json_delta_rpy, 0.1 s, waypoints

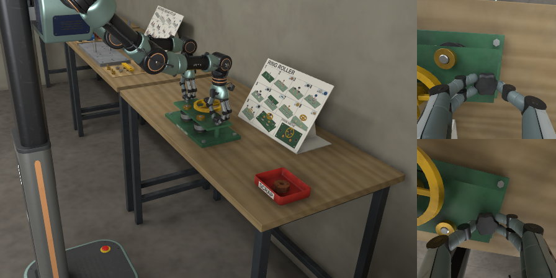R 599 -133 962, 0 0 -100, 28 -96 0, 30, tips 0 -24 145, 12 23 146, -12 23 147. L 595 147 962, 0 0 -100, -2 100 0, 30, tips 0 24 145, 12 -23 146, -12 -23 146. Base. Camera -240 -1551 1687, 44 78 -45, 88 -48 3

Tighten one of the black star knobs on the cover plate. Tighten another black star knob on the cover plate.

{"right": {"position": {"x": -0.2, "y": 0.1, "z": 0.5}, "rotation": {"roll": 0.1, "pitch": -0.2, "yaw": -15.6}, "grip": 0.12, "thumb": {"thumb_x": 0.0, "thumb_y": 24.6, "thumb_z": -10.3}, "index": {"index_x": 0.0, "index_y": -18.0, "index_z": -6.6}, "middle": {"middle_x": 0.0, "middle_y": -20.1, "middle_z": -7.3}}, "left": {"position": {"x": -1.5, "y": 0.1, "z": 0.7}, "rotation": {"roll": 0.3, "pitch": 0.3, "yaw": -15.6}, "grip": 0.12, "thumb": {"thumb_x": 0.0, "thumb_y": -23.9, "thumb_z": -9.5}, "index": {"index_x": 0.0, "index_y": 18.3, "index_z": -6.4}, "middle": {"middle_x": 0.0, "middle_y": 16.9, "middle_z": -5.3}}, "base": {"forward": -0.2, "left": 0.3, "turn_left": -0.1}}
